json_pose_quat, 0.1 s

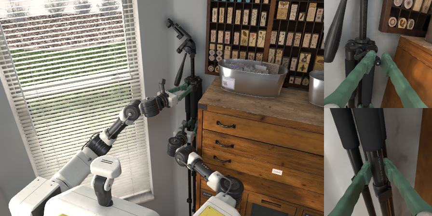R 863 -53 1290, 100 -5 -6, -4 -100 4, 20. L 804 -37 1536, 93 -36 0, -36 -93 0, 11. Camera -437 -517 2240, 76 38 -52, 43 -90 -4
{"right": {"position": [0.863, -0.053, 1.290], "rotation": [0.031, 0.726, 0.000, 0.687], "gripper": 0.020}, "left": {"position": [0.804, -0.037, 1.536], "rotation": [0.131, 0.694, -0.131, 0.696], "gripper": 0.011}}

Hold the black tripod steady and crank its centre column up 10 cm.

{"right": {"position": [0.862, -0.054, 1.290], "rotation": [0.029, 0.726, -0.001, 0.687], "gripper": 0.000}, "left": {"position": [0.810, -0.021, 1.562], "rotation": [0.131, 0.694, -0.129, 0.697], "gripper": 0.009}}
